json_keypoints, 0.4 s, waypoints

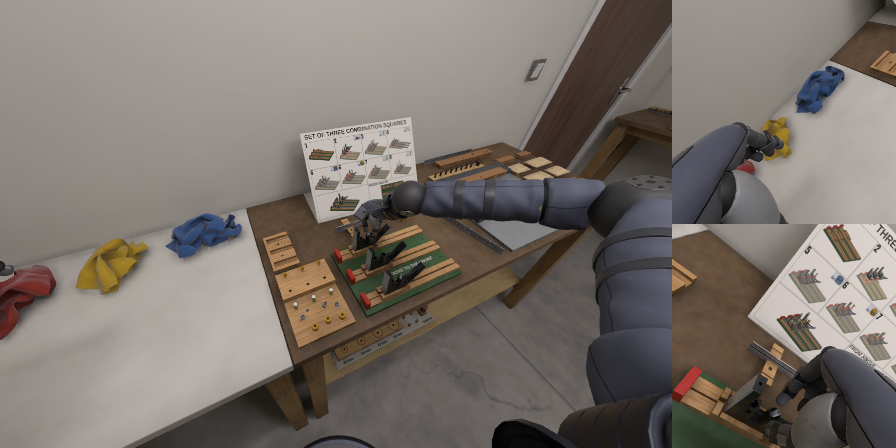R 596 -232 77, 3 1 -100, 99 15 3, 8, tips 15 30 125, 15 63 126, 6 44 71, -9 40 64, -21 41 57. L 371 371 306, 0 0 -100, -100 0 0, 96, tips 15 12 123, 21 -106 124, 4 -106 125, -13 -107 122, -28 -104 102. Base. Camera 131 -20 569, 72 -18 -68, -24 -97 0
{"right": {"points": [591.9, -233.1, 196.6, 582.0, -233.9, 76.2, 609.6, -229.7, 77.2], "thumb": [14.7, 30.5, 124.9], "index": [15.5, 63.0, 125.8], "middle": [6.4, 43.9, 70.6], "ring": [-9.5, 40.2, 63.9], "little": [-21.4, 40.5, 57.2]}, "left": {"points": [371.4, 371.1, 426.0, 313.4, 370.9, 306.0, 429.4, 371.0, 306.0], "thumb": [15.1, 12.0, 123.1], "index": [21.1, -105.7, 124.2], "middle": [4.0, -106.2, 125.3], "ring": [-12.5, -106.9, 121.5], "little": [-28.1, -104.4, 102.2]}, "base": [0.0, 0.0, 0.000]}

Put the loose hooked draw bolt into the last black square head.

{"right": {"points": [592.1, -233.1, 212.5, 581.9, -233.9, 92.1, 610.0, -229.6, 93.1], "thumb": [14.8, 30.1, 124.9], "index": [15.3, 63.0, 125.8], "middle": [6.5, 43.8, 74.0], "ring": [-9.5, 40.2, 65.9], "little": [-21.5, 38.8, 59.3]}}
